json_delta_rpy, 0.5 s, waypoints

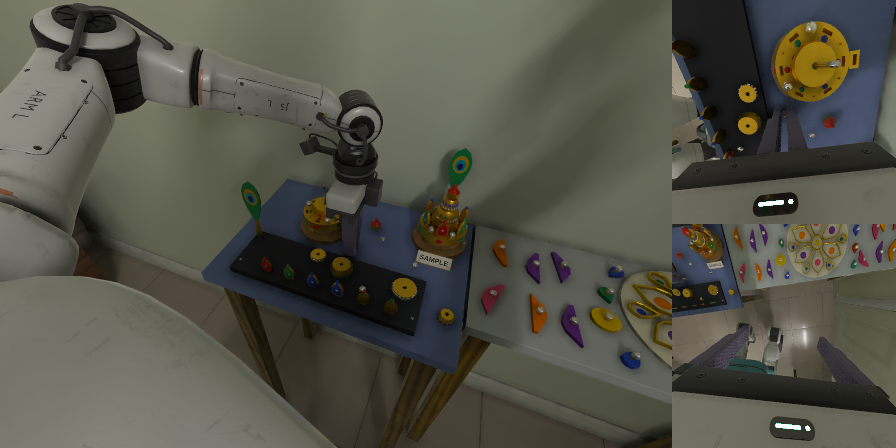R 404 -175 362, 0 0 -100, 0 -100 0, 128. L 475 283 1, 0 0 -100, 96 28 0, 10. Base. Head 38 43. Camera 135 52 438, 58 46 -68, 62 -78 0

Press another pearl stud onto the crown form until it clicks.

{"left": {"position": {"x": 7.9, "y": 10.8, "z": 45.0}, "grip": 0.00}, "base": {"forward": -0.1, "left": 0.0, "turn_left": 0.0}}
